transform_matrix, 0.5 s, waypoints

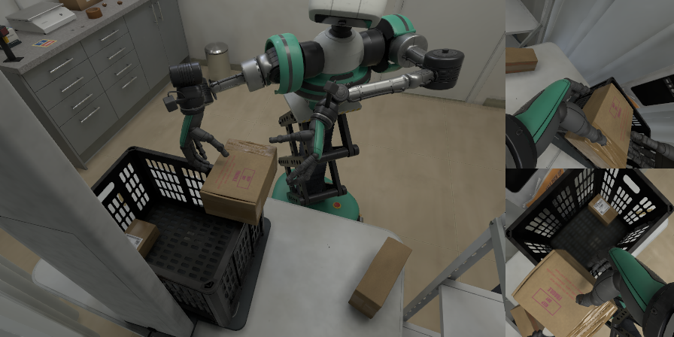R 377 -514 402, 47 51 -73, -18 -75 -64, 65, tips 15 4 125, 21 83 126, 4 85 126, -13 86 122, -28 90 109. L 436 -342 408, -3 -96 -30, -91 -10 40, 96, tips 15 12 123, 21 -103 125, 4 -106 125, -13 -107 122, -28 -104 102. Camera 918 -520 934, -66 14 -73, 26 96 -6
right matrix: 0.866 -0.184 0.465 0.377 -0.430 -0.747 0.506 -0.514 0.255 -0.639 -0.726 0.402; gripper: 0.065; thumb: 0.015 0.004 0.125; index: 0.021 0.083 0.126; middle: 0.004 0.085 0.126; ring: -0.013 0.086 0.122; little: -0.028 0.090 0.109
left matrix: 0.410 -0.912 -0.026 0.436 -0.280 -0.098 -0.955 -0.342 0.868 0.399 -0.295 0.408; gripper: 0.096; thumb: 0.015 0.012 0.123; index: 0.021 -0.103 0.125; middle: 0.004 -0.106 0.125; ring: -0.013 -0.107 0.122; little: -0.028 -0.104 0.102

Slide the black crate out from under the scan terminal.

right matrix: 0.943 0.151 0.296 0.345 -0.076 -0.770 0.633 -0.532 0.323 -0.620 -0.715 0.391; gripper: 0.050; thumb: 0.015 0.011 0.124; index: 0.021 0.080 0.126; middle: 0.004 0.080 0.126; ring: -0.013 0.081 0.122; little: -0.027 0.083 0.109
left matrix: 0.477 -0.878 -0.039 0.461 -0.352 -0.150 -0.924 -0.265 0.806 0.454 -0.380 0.429; index: 0.021 -0.105 0.124; ring: -0.013 -0.106 0.121
